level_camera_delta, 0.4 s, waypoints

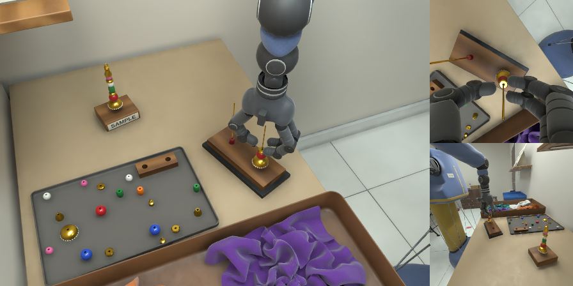R 112 719 628, -2 100 4, 92 3 -38, 17, tips 0 -20 159, 15 19 160, -15 19 160. Base. Camera 820, 1 75 66, 100 -1 0

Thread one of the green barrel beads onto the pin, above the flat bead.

R498425499500502500503t500499500i500501500m500500500 B500500500
